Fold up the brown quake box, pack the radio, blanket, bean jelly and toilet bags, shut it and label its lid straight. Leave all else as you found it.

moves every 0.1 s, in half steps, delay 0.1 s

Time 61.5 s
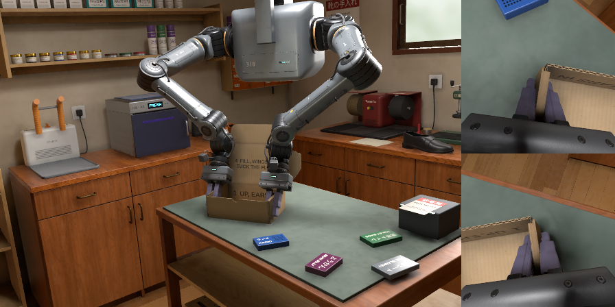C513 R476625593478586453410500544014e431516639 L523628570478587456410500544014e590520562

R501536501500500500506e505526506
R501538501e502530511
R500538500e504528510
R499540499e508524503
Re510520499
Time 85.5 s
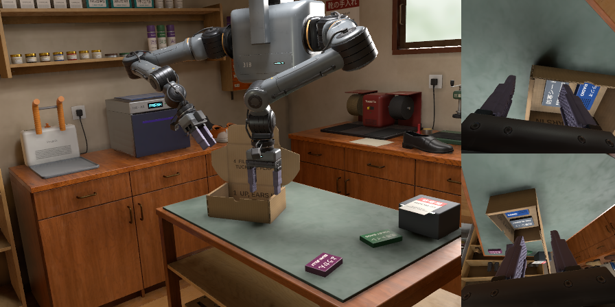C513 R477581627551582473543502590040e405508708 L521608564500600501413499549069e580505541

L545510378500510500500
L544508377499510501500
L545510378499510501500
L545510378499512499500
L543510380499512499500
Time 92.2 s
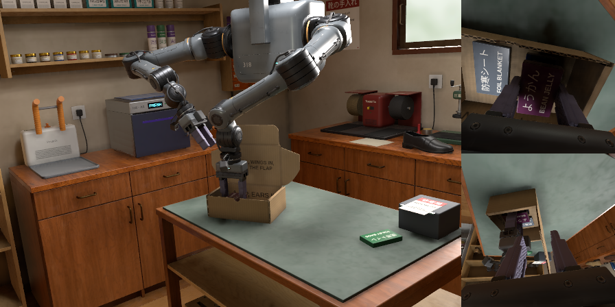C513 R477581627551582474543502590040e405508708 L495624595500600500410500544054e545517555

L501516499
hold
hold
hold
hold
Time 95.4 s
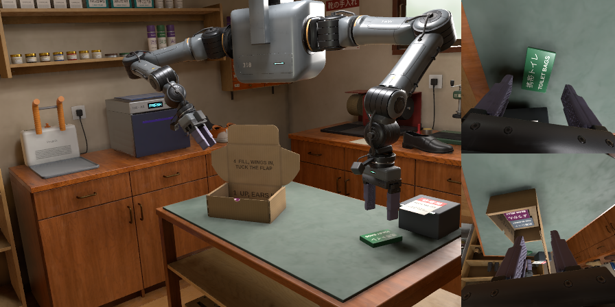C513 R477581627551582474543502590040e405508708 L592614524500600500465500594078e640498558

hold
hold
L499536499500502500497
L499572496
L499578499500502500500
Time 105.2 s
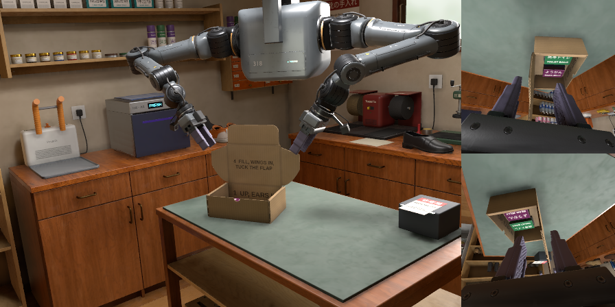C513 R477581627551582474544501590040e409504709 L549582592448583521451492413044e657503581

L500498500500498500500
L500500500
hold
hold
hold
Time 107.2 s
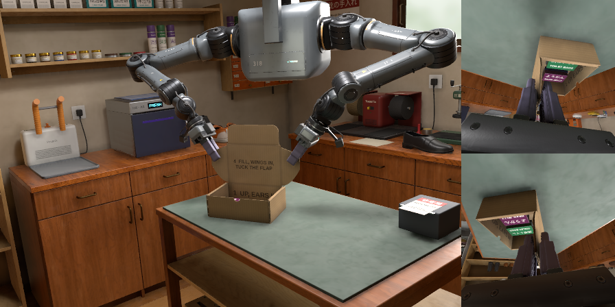C513 R484593625549582470543507590012e409511704 L544593596446582520456493411012e652510578

R496500490503426509500 L493498490496574493500
R494496479502410514500e511494369 L488496481491590487500
R497496473502406520500e523484349 L482496481486594485500e363474436
R501496472501406521500e537478344 L476498484483594488500e352466447
R507498472498406521500e552456347 L474498486482594490500e348462461
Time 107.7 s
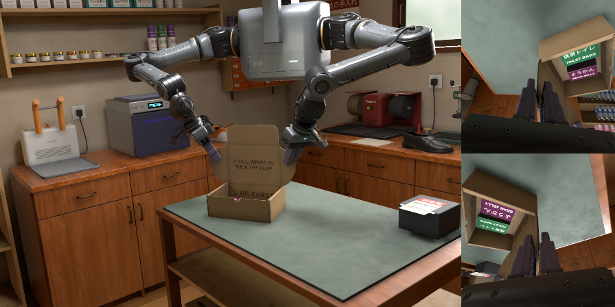C513 R483593621546588508473506596013e412510679 L541593592478588542407494463013e630507566

R512498472495404518500e564428352 L472498493482594492500e349460477
R514498474492404518500e577414362 L470498498482594495500e349442491
R518498478491406517500e581428385 L470498500482594498500e358438507
R519498482491414514540e576452412 L473498503483586499540
R510500490496456507540 L486500502492544500540
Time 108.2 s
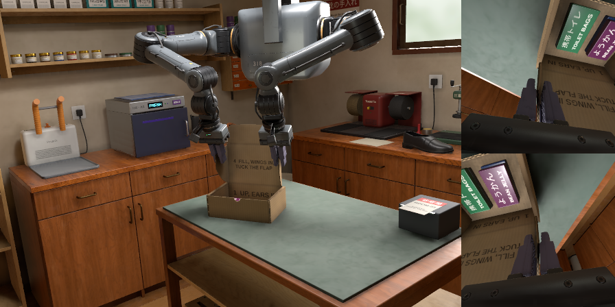C513 R487592614513595529408500540013e430493642 L534592591515595529412500547013e591494561

R500500500500504500540 L500500500500496500540
R490500507503538494540 L510500496506464500540
R487500509506552492540 L517500495508448500540
R484500512506558492540 L519500494511442500539
R486498511500556489539e445516570 L519500494508444506500
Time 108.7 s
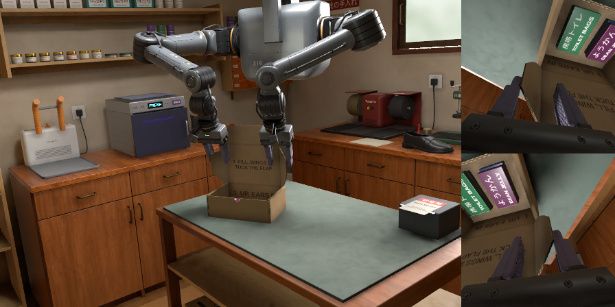C513 R485592615520594528417501556052e429493643 L535592591510594533405499531053e592494561

R484492507475540479500e427502612 L514492492500458533500e633508504
R484480501444526473500e417504660 L510480490488474560500e679506521
R486474502429518471500 L512472489481482576500e701518550
R484474507425516469500 L513474491478484579500e700526579
R486474508422514472500 L516476493474486577500
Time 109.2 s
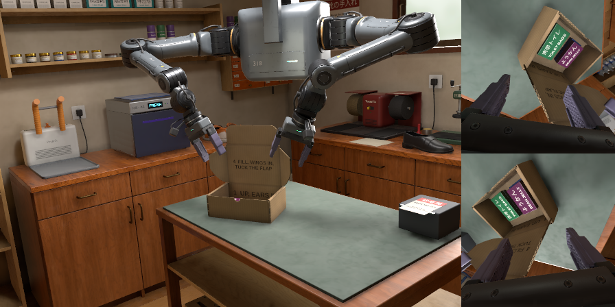C513 R481588616545587482442544568086e410497678 L539588588458587525411455504086e632498566

R488478511418508483500 L516478499464492575500
R495484515415500497500 L515482505451500571500
R505492517416490516500 L512490513436510557500
R512500519417486531500 L508500520424516547500
R518508519418482544500 L503508524415518538500
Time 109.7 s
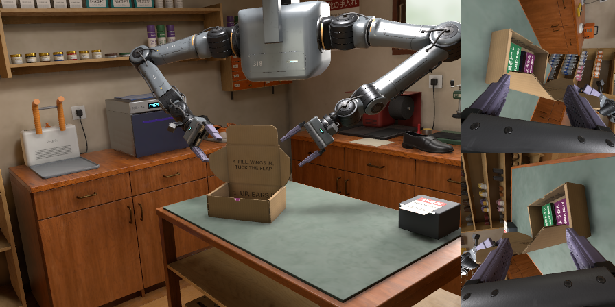C513 R480583620550550429443581517086e410503719 L542584590413550496452419535086e665506589

R518512516431484543500e503540480 L503512524424516530500e483546497
R511508509462490524500 L500508514457508516500
hold
hold
hold
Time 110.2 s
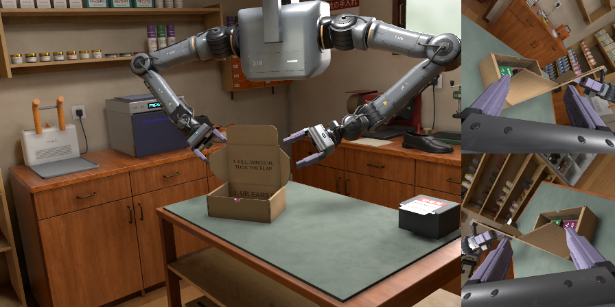C513 R483585622548531418426565481086e411510718 L543585593406531487469435570086e663514590

hold
R516502485501502499500 L479502504503498500500
R528504471 L460502504
R521506467494494503500 L461504496493508501500
R508508471487482509500 L472510491484520504500
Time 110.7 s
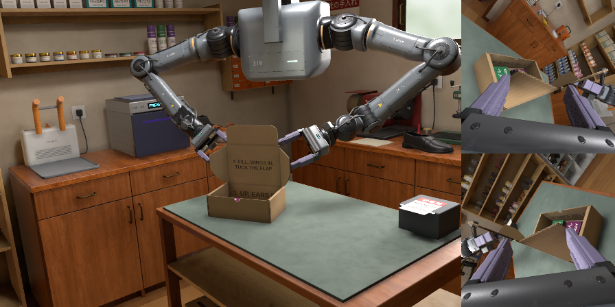C513 R486586618548530418427565481086e411513714 L537586594406531487469435569086e660516588

R507512472483476514500 L476514489480524505500
R508514473483476514500 L475512491479524506500
R512514475486478511500 L472514493481522506500
R512512475490480507500 L470514495487520504500
R515510475499484501500 L469510496497514500500
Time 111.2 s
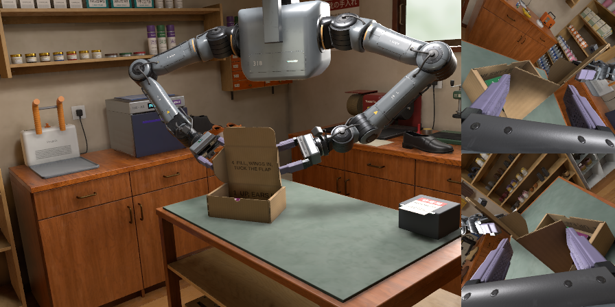C513 R489589611562525425427553457086e411517704 L530590591403525502489448584086e653519583

R516508476506490497500 L472508496506510497500
R510504485 L483504499506506497500
R504502493501498499500
hold
R500500500
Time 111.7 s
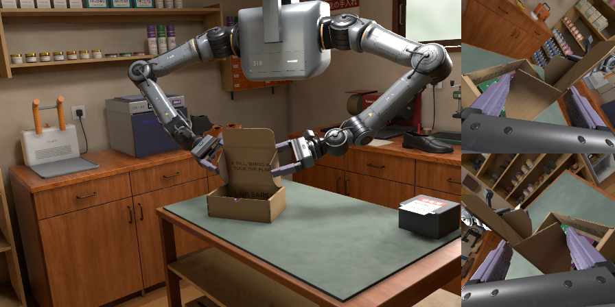C513 R491591607567525430430555453086e412518698 L526591591404526509493446584086e648520580

R499500499501500499500e497494491 L499502499503500500500
R492506486513500493500 L492506486516500493500e488492487
R485512473527500488500 L487512471527500485500
R484516468532500484500 L484516468532500484500
R487520474533500483500 L487520474533500485500
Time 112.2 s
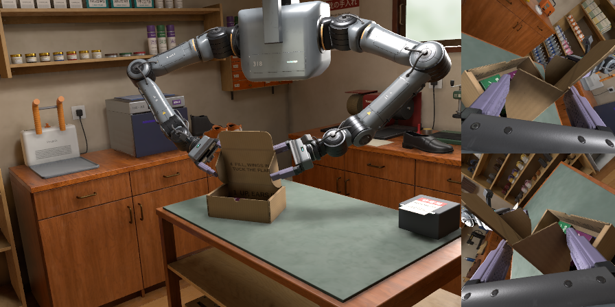C513 R489592604568530434434565462086e411517695 L524592587406531513489436576086e646519577

R489522480534500484500 L489522480533500483500
R491522478533500485500 L489522480533500483500
R491524481532502487500 L492524480529498481500
R491524484530504491500 L494524481525496480500
R491518484519502496500 L491526481521494475500
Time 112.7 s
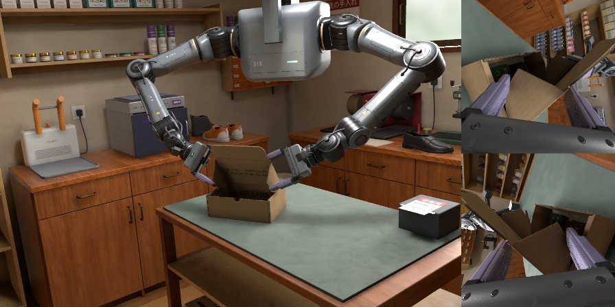C513 R487599598573539444444582485086e412517688 L521599581411540523477419554086e640519574

R488508484501498499491 L489526483515494472500
R462484492475488491500 L493516490508496482500
R436456499452478482460
R441432490443472477460
R463422472444472478460
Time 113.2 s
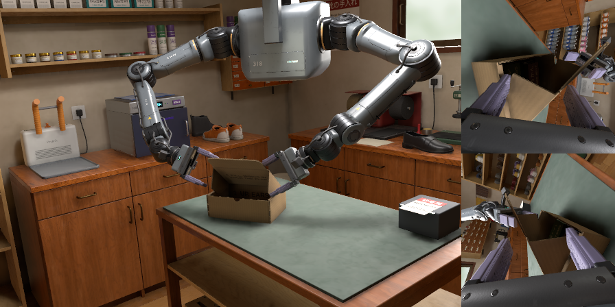C513 R476594595582522447455582465084e413519687 L520602578417551524463419545085e636517571

R484446477464482488460 L500506503
R496482493486494494468
hold
R501500501
hold
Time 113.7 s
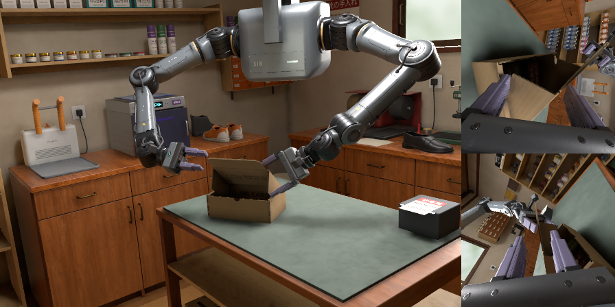C513 R473585591588504453467575443033e415524684 L520602578417551524463419545085e636517571

hold
hold
R514502492503500500500
R529504481504500499500
R536504477
R532506478510500496483
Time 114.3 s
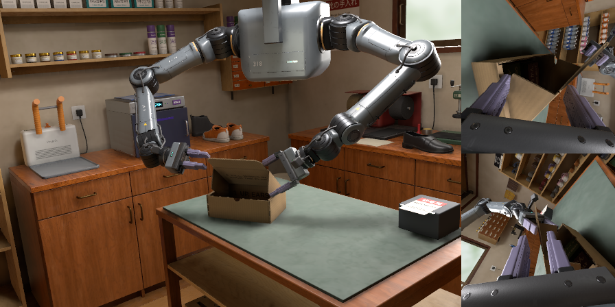C513 R477585590588504454467576444030e416525682 L520602578417551524463419545085e636517571

R519504488536500483500
R506504495563500468500e504504496
R497508497576500464500
R496514493578500463500
R496520493579500461500
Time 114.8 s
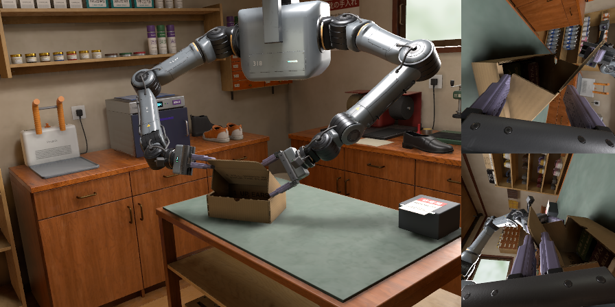C513 R481587586589505456485597481014e418527679 L520602578417551524463419545085e635517571

R496524496579500461500
R499526499579502461500
R500528503580502463500
R503526506582500462500
R504524510581500460500
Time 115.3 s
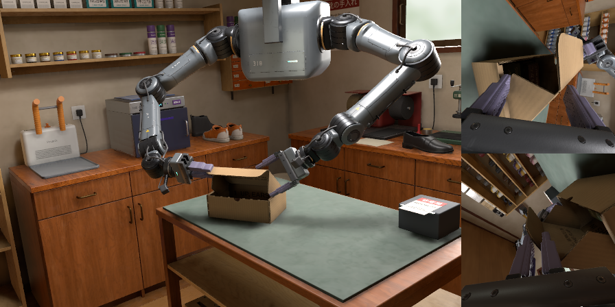C513 R480593585591504459519584551016e422534678 L520602578417551524463419545085e635517571

R507522513579500461500
R507518513569500468519
R503506506513500496500
R496494496453498525500
R490484493424498539500
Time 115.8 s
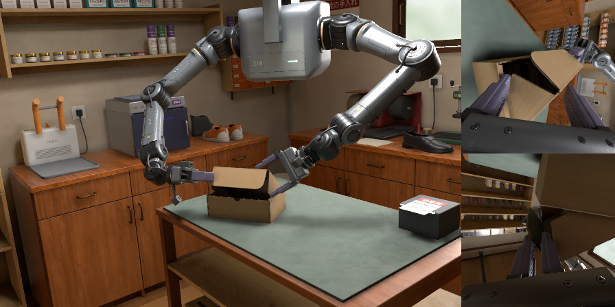C513 R481598588592502460536539585014e425540679 L520602578417551524463419545085e635517571

R485482495422498543509
R467484506449492548500
R454478510480486555475
R462464495497484558500 L501506504501500499500
R484452474500484558478e472382458
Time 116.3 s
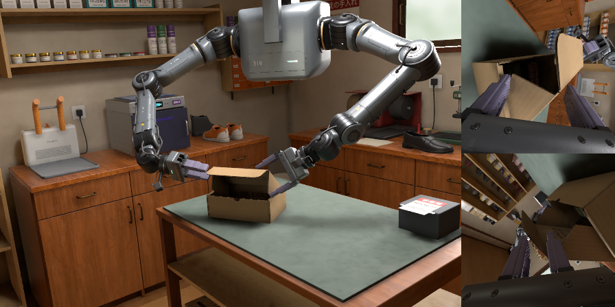C513 R475593587591520463503585552022e417525678 L520602578417551524463419545085e635517571

R507454463497484558500
R521466464497482558500
R542486466498482559500
R558502465497484561500
R568512467495484559500
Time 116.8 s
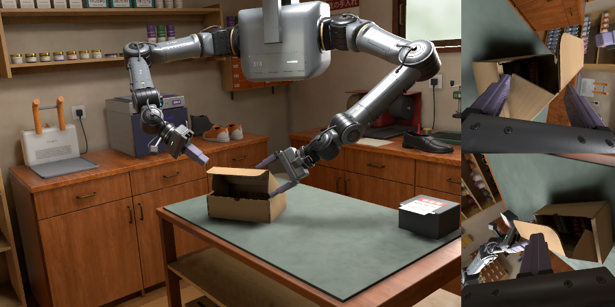C513 R478584579572565474450573546000e416499664 L520602578417551524463419544085e636517571

R566510468497486555500
R542506480499492534500
hold
hold
hold
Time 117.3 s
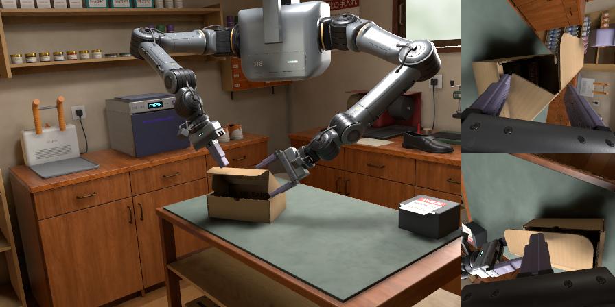C513 R490586573545587478422550538000e426490646 L520602578417551524463419544085e636517571

hold
hold
R500530497
R499558496
R501558501504500499500
R503540506509500495500
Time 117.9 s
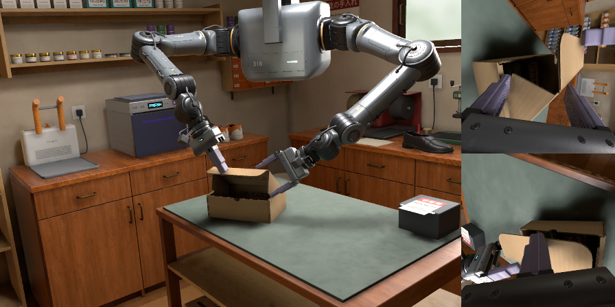C513 R490592572545587479422550538000e427494645 L520602578417551524463419544085e636517571

R505534511511500495500
R508532517511500495500
R508528520511500495500
R511526523511500495500
R511524526511500495500e507508493
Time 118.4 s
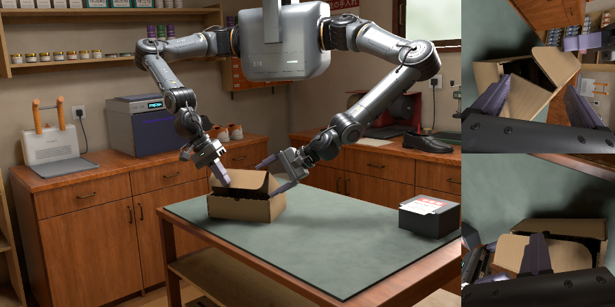C513 R491601575549586487425550543000e430500642 L520602578418551524462419544085e636517571

R512522527511500495500 L500508503500500497500
R506516519 L494510503500498486500
R504516510 L489514502499494473500
R500514503 L487516504497494467500e460476477
R499514499 L487518504498494466500
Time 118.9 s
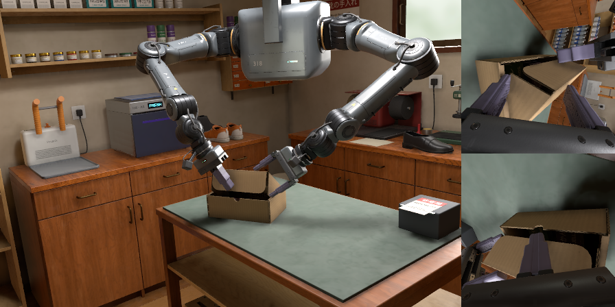C513 R493606579552585492427549547000e431502642 L518603578423559522453423543085e633515569

R497514497 L487518504498494466500
R497516497 L487520504498494463500
R499518496 L490522504498496463500
R497516494 L490522504498498469500
R493506487 L493516504498498480500
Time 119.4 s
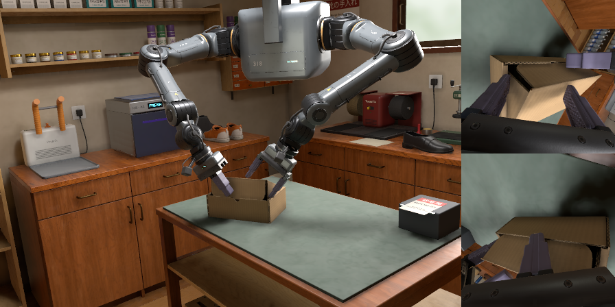C513 R493611578552585492427549547000e433505640 L515606577445582518429443541085e618509563

R485492481 L496510504499500490500
R466474493 L499508501495500486500
R442462514500500503500 L501510499491498473500
R432462536496500507500 L500512497487498466500
R442468549491498511500 L500512494486500464500
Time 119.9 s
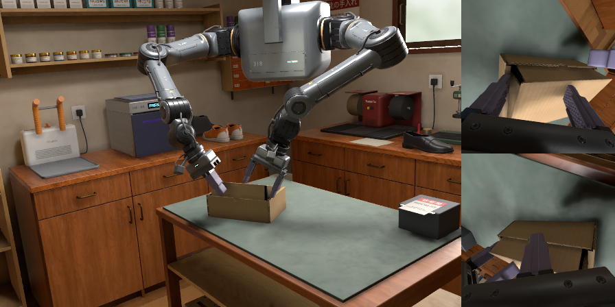C513 R485607576552585492426549547000e431502642 L515608577462591513419460542086e606506562

R444474558490498512500 L502514496488500464500
R444476560488498514500 L503516497488500464500
R446476562488500514500 L501518499488500464500e403490520
R452478556490500512500e459486577 L500520500488500467500
R469486534494500508500 L500516500488500473500
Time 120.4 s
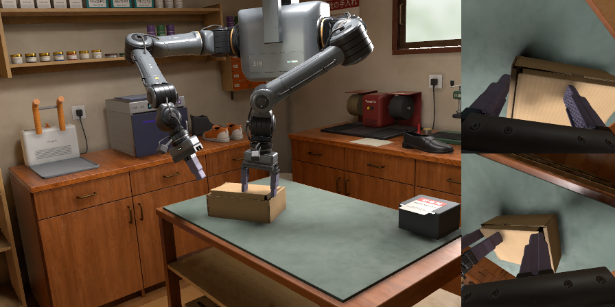C513 R469599592541590484420544541000e417493660 L515611575493600502410493544086e582503564

L501512501491500478500
R501500499 L501506501496502487500
L501502501
L501492501499500499500
L503476500499500501479
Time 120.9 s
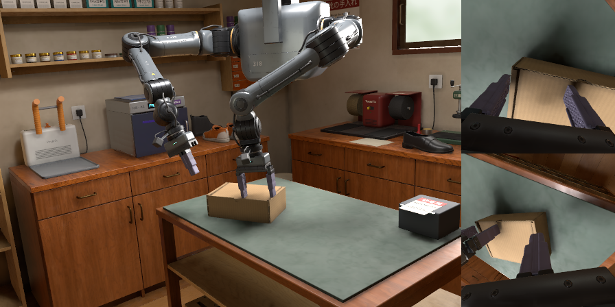C513 R465597596538591481419542540000e414492667 L515613575509600496411510544086e569503568

L509444495504500510500
L516422491509500519500
L512444492508502514500
L503480500
hold
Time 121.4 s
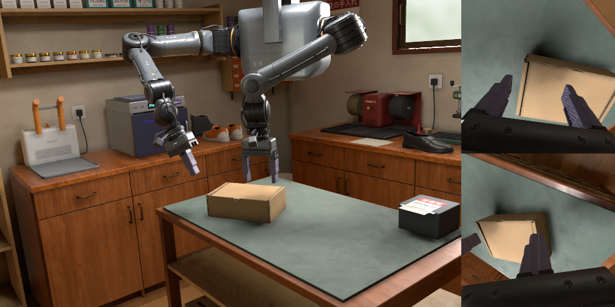C513 R466597596538591481419542540000e414492667 L518600574500600500410500544072e581495563

hold
hold
hold
hold
B502506497
B506518491
